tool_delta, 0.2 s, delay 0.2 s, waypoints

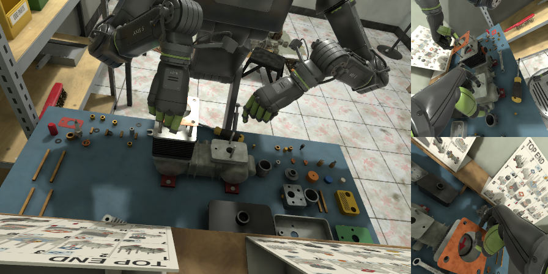R 6 441 422, -1 99 12, -3 12 -99, 4, tips 18 32 107, 18 59 108, 6 44 66, -10 42 58, -22 41 53. L 234 480 518, 0 100 0, 95 0 30, 39, tips 15 -10 124, 15 -84 125, 7 -43 74, -10 -40 66, -21 -39 60. Base. Camera 662, 13 74 66, 98 -18 0

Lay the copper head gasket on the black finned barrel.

R500501513500500500496t500502498i500497500m500500500r500500500l501499501 L500500500500499500499t500501501i500500500m500500499r500500499l500500499 B500500500
